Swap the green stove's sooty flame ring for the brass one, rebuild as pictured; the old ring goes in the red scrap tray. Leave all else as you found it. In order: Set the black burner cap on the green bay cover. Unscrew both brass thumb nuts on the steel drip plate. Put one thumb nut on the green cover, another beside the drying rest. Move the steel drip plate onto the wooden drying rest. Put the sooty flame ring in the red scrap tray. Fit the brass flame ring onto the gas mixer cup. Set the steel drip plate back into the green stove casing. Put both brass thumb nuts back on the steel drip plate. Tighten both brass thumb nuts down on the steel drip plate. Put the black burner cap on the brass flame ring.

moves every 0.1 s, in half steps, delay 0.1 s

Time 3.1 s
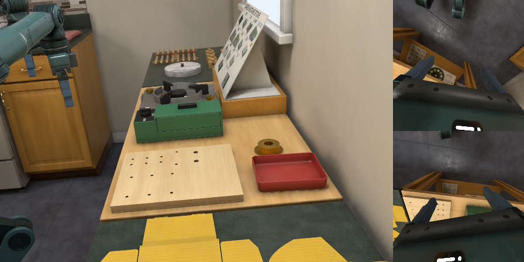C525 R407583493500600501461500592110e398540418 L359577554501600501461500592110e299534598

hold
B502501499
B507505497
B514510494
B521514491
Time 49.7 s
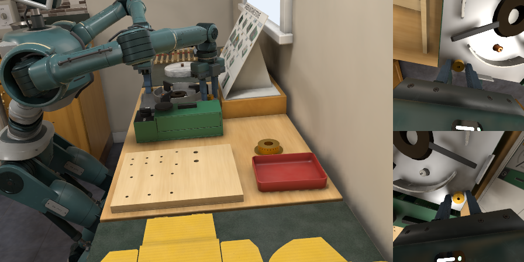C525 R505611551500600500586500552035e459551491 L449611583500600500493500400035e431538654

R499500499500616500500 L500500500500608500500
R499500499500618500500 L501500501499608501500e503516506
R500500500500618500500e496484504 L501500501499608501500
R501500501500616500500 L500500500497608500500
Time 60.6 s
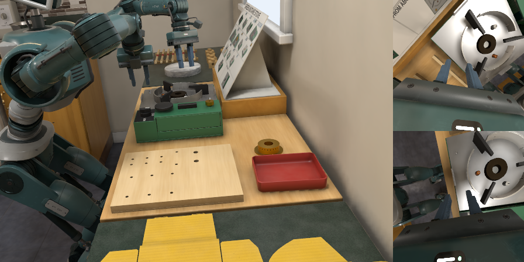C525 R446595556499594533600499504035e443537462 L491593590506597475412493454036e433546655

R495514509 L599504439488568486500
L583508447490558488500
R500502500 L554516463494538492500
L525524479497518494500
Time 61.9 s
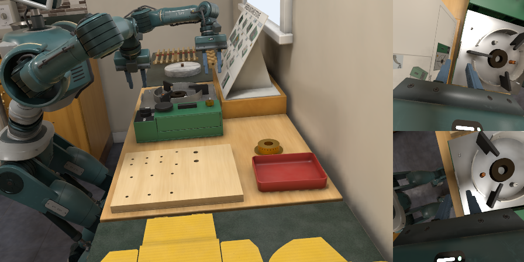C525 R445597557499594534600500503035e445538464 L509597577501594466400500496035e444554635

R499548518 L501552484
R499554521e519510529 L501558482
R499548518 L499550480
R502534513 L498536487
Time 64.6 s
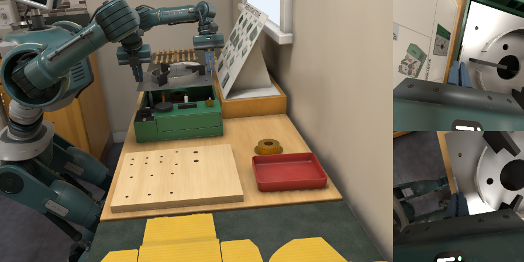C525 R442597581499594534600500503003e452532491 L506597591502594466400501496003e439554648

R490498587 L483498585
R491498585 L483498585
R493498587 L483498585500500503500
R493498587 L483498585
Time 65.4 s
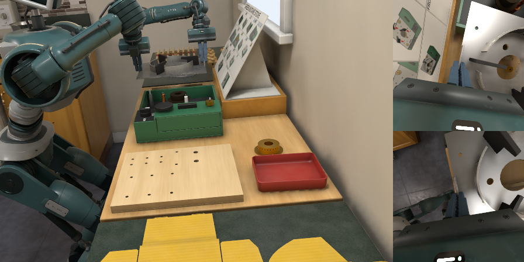C525 R436597618498594534600501504003e448535528 L501597628502594466400501496003e427557667

R499538565 L485540563
R504556540 L490558540e486522517
R508564515 L493566516e495520509
R509564503 L494564500
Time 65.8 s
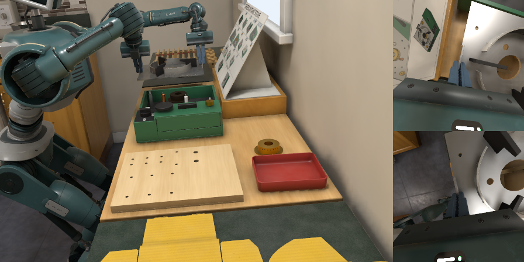C525 R435607630498594534600501504003e447542538 L499607640502594466400501496003e424561671

R508558500 L496558496
R510546498e502514507 L496546496
R508534497 L494536497
R508524497 L494526497
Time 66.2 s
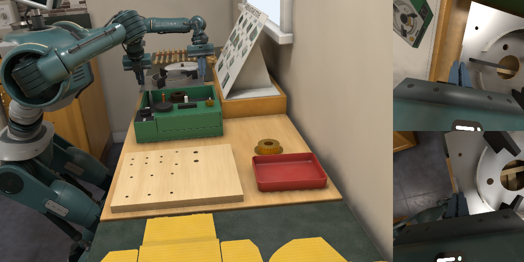C525 R435619630498594534600500503003e447546540 L500619640502594466400501496003e424565671

R510518498 L494520497
R510510498
L496504496
hold
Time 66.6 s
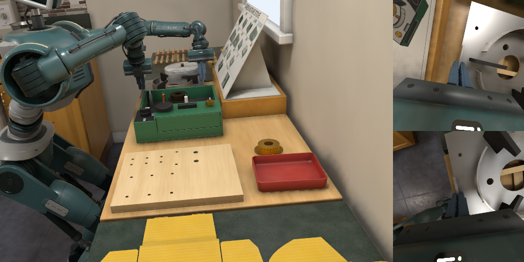C525 R434622630498594534600500503003e447547540 L499622640502594466400501496003e424566671

hold
R510504498500502500540
R510504498500502500540
R507504498500502500540
R501502499500500500537
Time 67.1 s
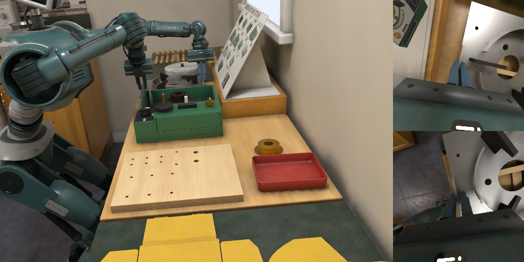C525 R436622630499594534600501503022e447547540 L499622640502594466400501496003e424566671

hold
hold
hold
hold
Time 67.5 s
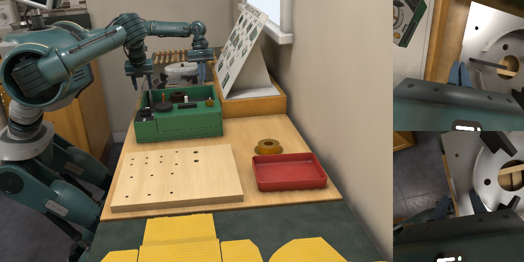C525 R435622630498594534600501503054e447547540 L499622640502594466400501496003e424566671

R501498499
R501484493
R501466487
R501442479
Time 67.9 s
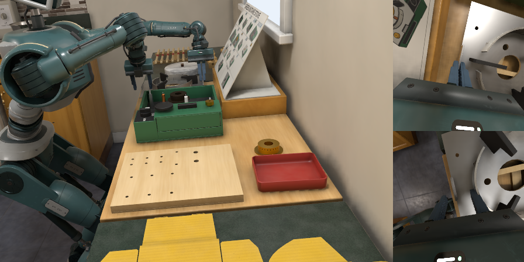C525 R436620629498594534600501503054e448545538 L499622640502594466400500496003e424566671

R501420470499502499500
R510406457500510497500
R518406446501522499500
R536432435503546500500
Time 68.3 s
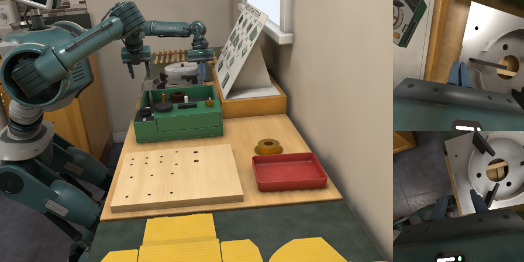C525 R437605623501594534600500499054e448537531 L499622640502594466400500496003e424566671

R553464426503568500500
R563486425501578499500
R563496425501580499500
R562500426501582499500e468450467
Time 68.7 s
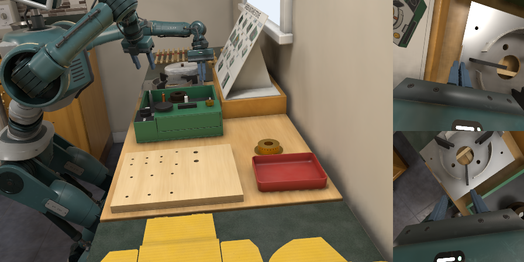C525 R448595606519593532587499450054e444521515 L499622640502594466400500496003e424566671

R563498425503582497500e465454476
R561498423503582497500e470462482
R560498422500580497500e474470489
R559498421498580496500
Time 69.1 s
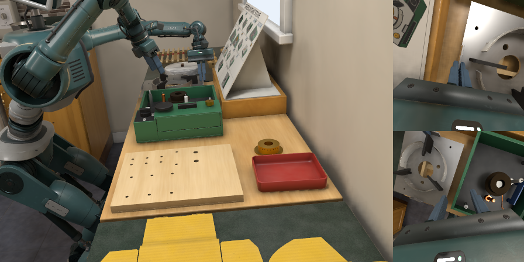C525 R460595592534592520549500413054e439515511 L499622640502594466400500496003e424566671

R557498422498582496500
R556498423498580496500
R549500431500572497500
R533510451500548497500
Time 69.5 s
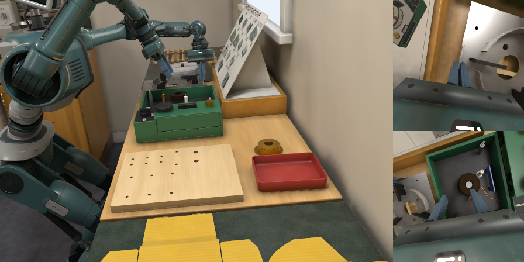C525 R473594575541591496492500400054e435511511 L499622640502594466400500496003e424566671

R518520475500524497500
R505516491499510499500
hold
R500500500
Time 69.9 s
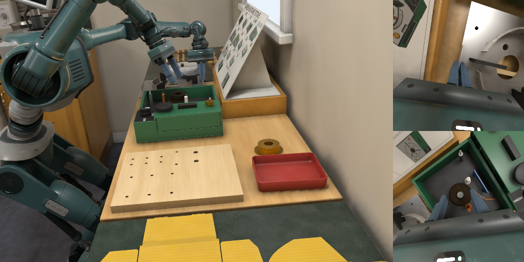C525 R477597568540591486468500405054e435511512 L499622640502594466400500496003e424566671

hold
hold
R499516501500498500519
R497536503
R497552503500500500500
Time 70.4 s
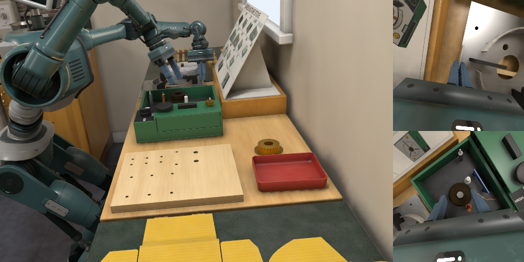C525 R477601568540591487469500405066e436512513 L499622640502594466400500496003e424566671

R499560501
R500554500
R500538500
R499520501
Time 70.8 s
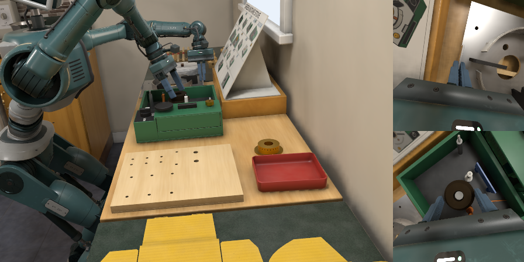C525 R477612568540591487468500405073e439516517 L499622640502594466400500496003e424566671

hold
hold
hold
R500500500500500500460
R500500500500500500460
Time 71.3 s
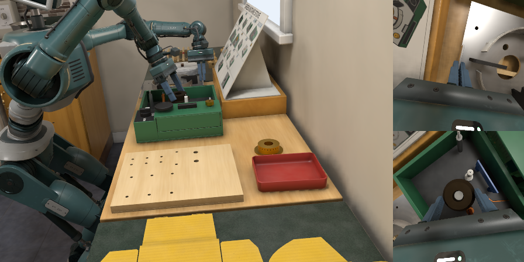C525 R477612568540591487468500405072e439517518 L499622640502594466400500496003e424566671

R500500500500500500460
R500500500500500500460
R500500500500500500490
R500500500500500500490
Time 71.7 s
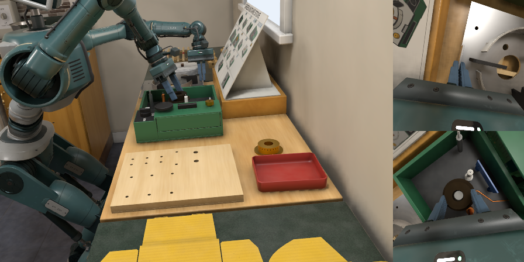C525 R477612568540591487468500405055e439517518 L499622640502594466400500496003e424566671

R500500500500500500490
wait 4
R500482500
R501462499e487482488
R505432494e479472472
R511416483e479470455
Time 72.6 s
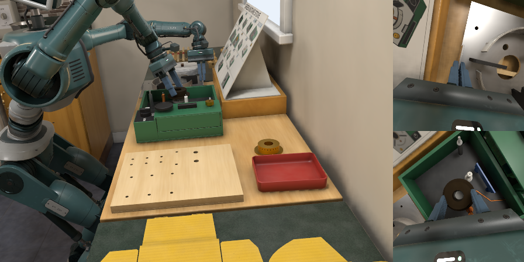C525 R477605568540591487468500405055e437513515 L499622640502594466400500496003e424566671

R530432448e490478432
R550462412e503492412 L500502500
R561486392e520516392
R561496389e529544379
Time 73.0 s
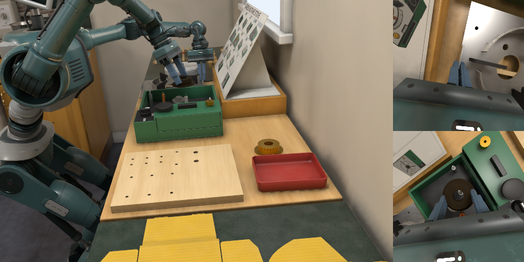C525 R485595554540591487468500405055e436510503 L499622640502594466400500496003e424566671

R561502389500500500500e528558378
R562500391e515560388
R563500389e503556401
R562500391e497560410
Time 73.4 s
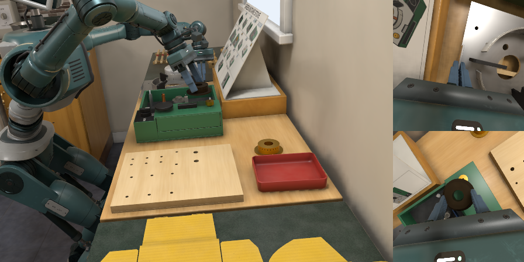C525 R500595527540591487468500405055e441524472 L499622640501594466400500496003e424567671

R562500391
R562500391
R562498391e487546444
R563498389
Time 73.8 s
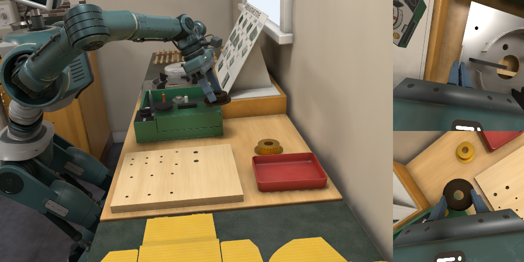C525 R513595503540591487468500405055e438535457 L499622640501594466400500496003e424567671

R563500389
R563498392
R562498391
R562498391
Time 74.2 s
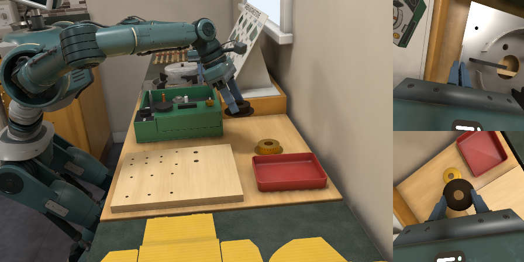C525 R526595478540591486468500405055e437542451 L499622640501594466400500496003e424567671

R563498392
R563502392
R559520402
R551542416
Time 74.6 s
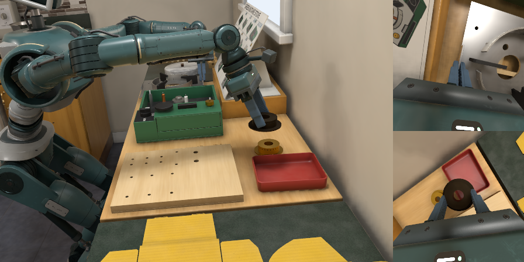C525 R539597455539591486468500405055e442548454 L499622640501594466400500496003e424567671

R531564452
R514574485
R503564503
R502544504
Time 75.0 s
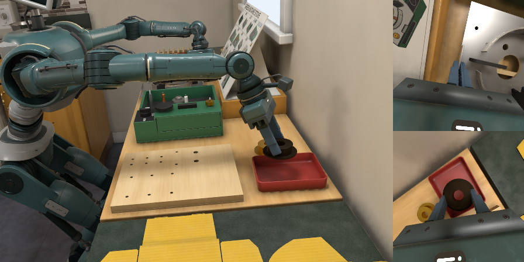C525 R543611448540591486468499405055e445556456 L499622640501594466400500496003e424567671

R500520503
hold
R500498503
hold
hold
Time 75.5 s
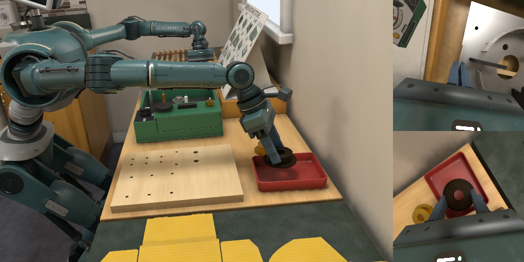C525 R543614448540591486468500405055e446557456 L499622640501594466400500496003e424567671

hold
R504514501e504500507
R507530501
R506542500
R503546500
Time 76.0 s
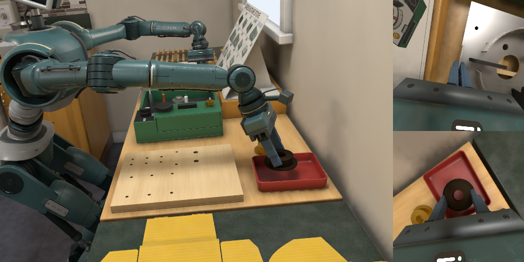C525 R544618449540591486468500405055e447559457 L499622640501594466400500496003e424566671

R503538500
R500526500
R500512500
R500504500
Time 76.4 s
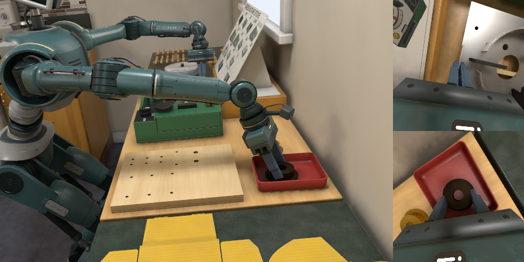C525 R544625449540590486468500405055e448562458 L499622640501594466400500496003e424566671

hold
hold
R500504500501500501517
hold
hold
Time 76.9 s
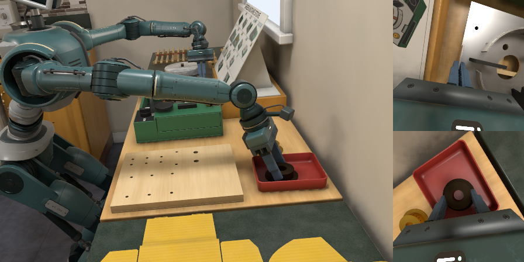C525 R544626449540591487468500405065e448563458 L499622640501594466400500496003e424566671

hold
hold
R500500500
R500492500
R500478500
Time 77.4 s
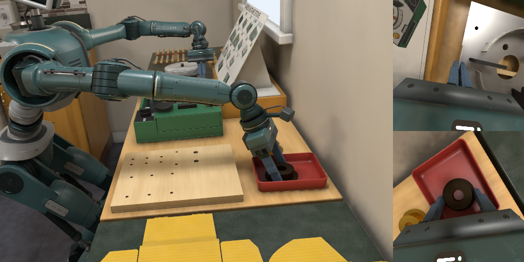C525 R544626449540591487468500405072e448563458 L499622640501594466400500496003e424566671

R500458503
R500436511500498500500
R498434537500492500500
R496450574500484497500
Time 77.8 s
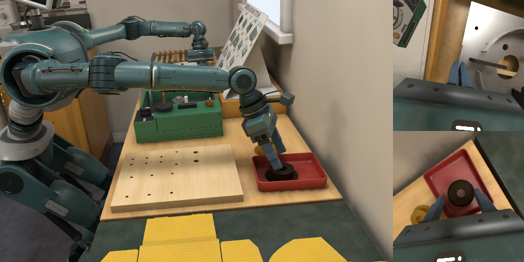C525 R544614452540591488471500404072e447557457 L499622640501594466400500496003e424566671

R496470601500478497500
R495486613500476500500
R495496611500478500500e508482518
R494502596500480500500e509486520
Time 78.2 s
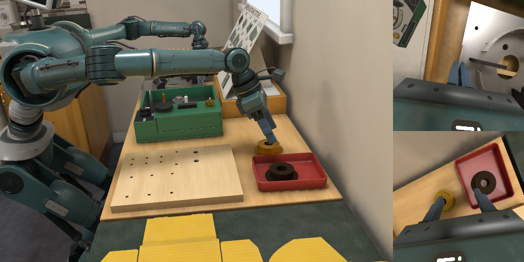C525 R543609475543590494487500401072e447552459 L499622640501594466400500496003e424566671

R496508568501486499500
R500518538501492499500
R499518516500496500500
R500510506
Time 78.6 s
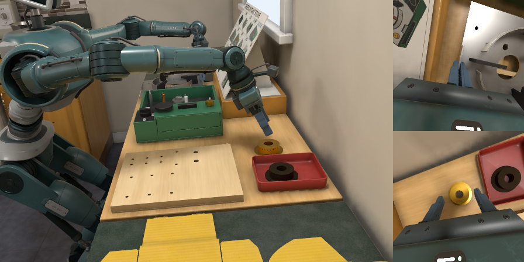C525 R542612485544590497494500400072e448552461 L499622640501594466400500496003e424566671

hold
hold
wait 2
R501514499
R503532497
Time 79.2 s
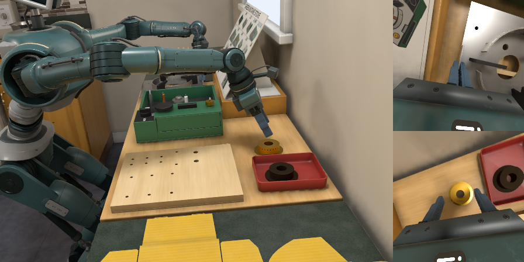C525 R542612485544590497494500400072e448553461 L499622640501594466400500496003e424566671

R503548497
R503556500
R501550501
R501536501
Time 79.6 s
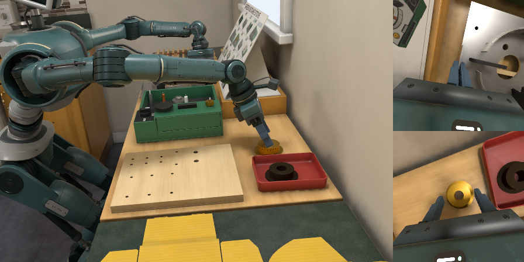C525 R543623485544590497494500400072e450557462 L499622640501594466400500496003e424566671

R500516500
R500506500
hold
hold
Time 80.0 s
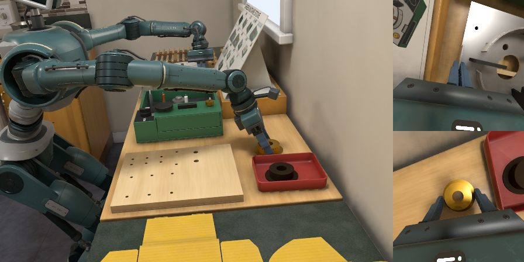C525 R543626485544590497494500400072e450559462 L499622640501594466400500496003e424566671

R500500500500500500460
R500500500500500500460
R500500500500500500460
R500500500500500500460
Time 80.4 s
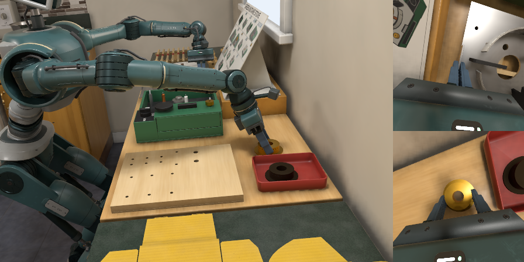C525 R543626485544590497494500400058e450558462 L499622640501594466400500496003e424566671

R500500500500500500490
R500500500500500500490
R500500500500500500490
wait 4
R500484500
R500464500
R501434501
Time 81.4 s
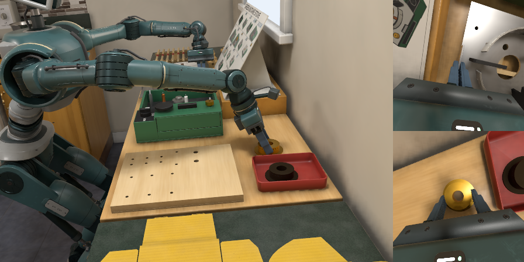C525 R543624484544590497494500400058e449557461 L499622640501594466400500496003e424566671

R501410501
R500390503
R492386509e490448505
R469414539e480446498
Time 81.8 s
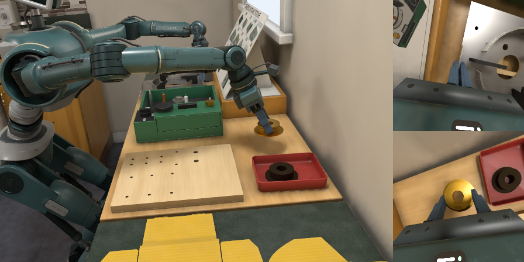C525 R543604485544590497494500400058e447548461 L499622640501594466400500496003e424566671

R444450571
R430480588
R425494594500502500500
R422500597
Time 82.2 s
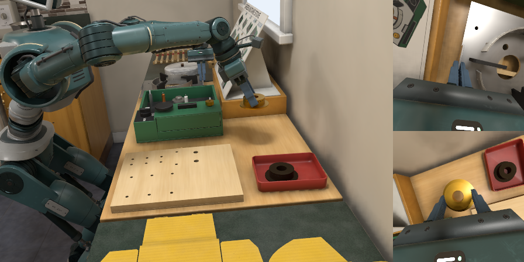C525 R531595500544590497494500400058e443540460 L499622640501594466400500496003e424566671

R422500597
R423500596
R423500596e505468535
R423500596e507466545
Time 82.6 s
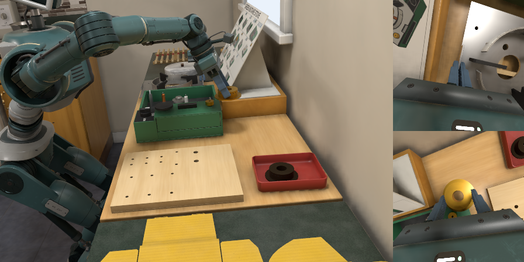C525 R514595521544590497493500400058e444534465 L499622640501594466400500496003e424566671

R422500597
R423500596
R423498596500502500500
R423498596
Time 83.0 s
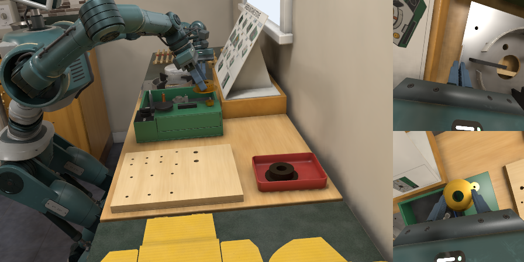C525 R499595540544590497493500400058e445529474 L499622640501594466400500496003e424566671

R423500596e507474580
R428508591e504478583
R433520583e505490582
R456542555e509506561
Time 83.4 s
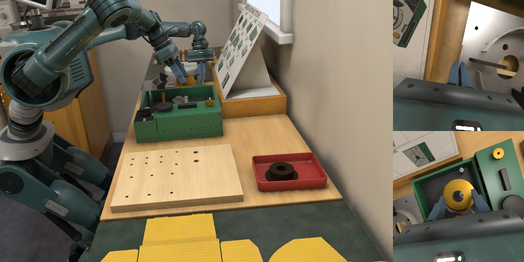C525 R481596563544590496492500400058e447524495 L499622640501594466400500496003e424566671

R479556525
R495550506
R500534500
R500518500
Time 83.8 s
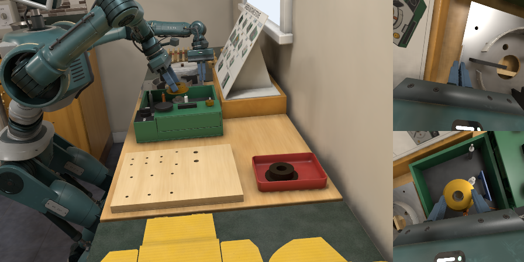C525 R477606568544590497492500400058e450527500 L499622640501594466400500496003e424566671

hold
hold
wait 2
R501502501
R501506501
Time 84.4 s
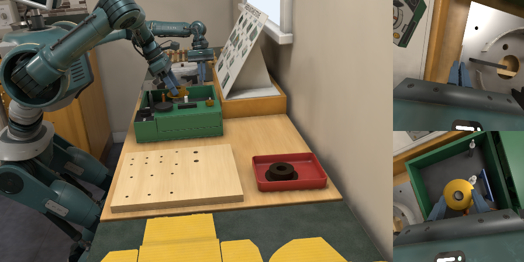C525 R477608568544590497492500400058e450528500 L499622640501594466400500496003e424566671

R500508500
R500510500
R500512500
R500514500
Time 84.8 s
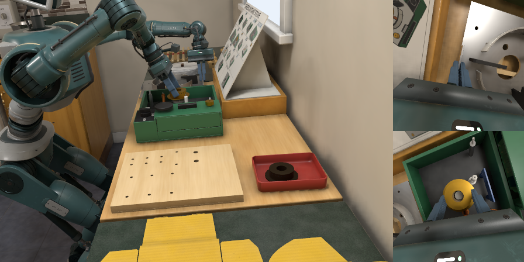C525 R477610568544590497492500400058e451529501 L499622640501594466400500496003e424566671

R500514500
R500514500
R500508500
hold
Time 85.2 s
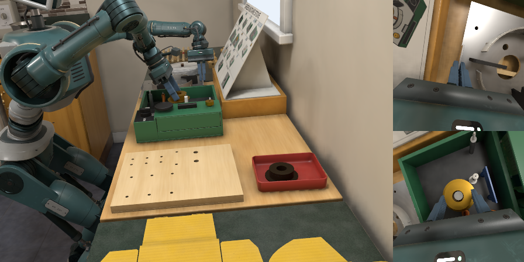C525 R477613568544590497492500400058e451530502 L499622640501594466400500496003e424566671

hold
R500502500499500501512
hold
hold
hold
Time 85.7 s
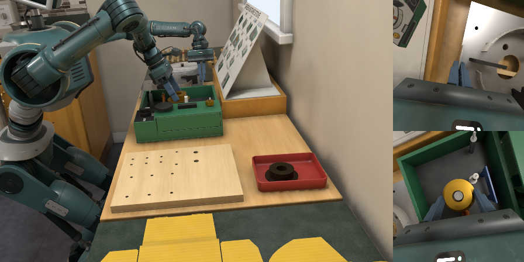C525 R477613568544590496492500400070e451530502 L499622640501594466400500496003e424566671

R501492501
R501478501
R500456503
R497430506500496500500
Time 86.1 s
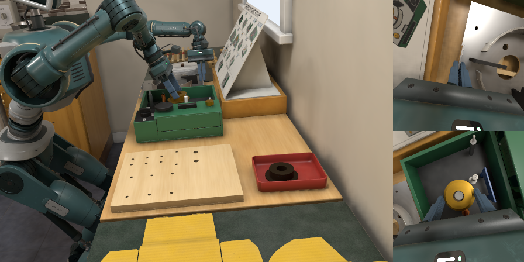C525 R477608568544590496493500400070e450528501 L499622640501594466400500496003e424566671

R482428525500476500500
R461446556497450503500e487480505
R444472579496430504500e496494521
R437490589496422504500
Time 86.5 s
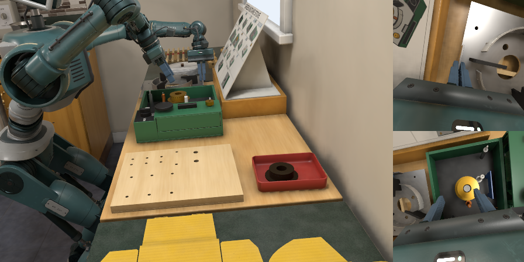C525 R469596579541591509525498403070e448524502 L499622640501594466400500496003e424566671

R433500588497422506500
R433502588497422506500
R435500587499420504500
R433500585497420503500
